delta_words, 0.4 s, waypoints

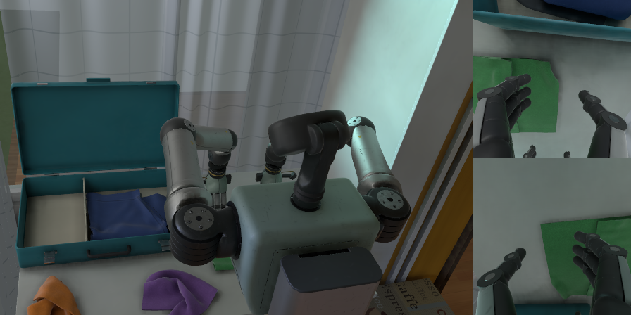R 271 1227 1418, 0 100 3, 26 3 -96, 76, tips 0 -53 145, 23 43 147, 0 41 147, -23 43 147. L 70 1219 1356, 0 100 3, -27 -3 96, 79, tips 0 54 146, 23 -42 147, 0 -43 147, -23 -43 147. Base. Camera 1320, 8 59 80, 99 -13 0

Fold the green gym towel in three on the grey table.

R left 3 down 17 away 7 tipnear 2 tipright 1 close 29t500514500i500482500m500485500r500481500 L left 1 down 16 near 1 tipnear 2 tipright 1 close 31t500485500i500515500m500518500r500518500 B500500500
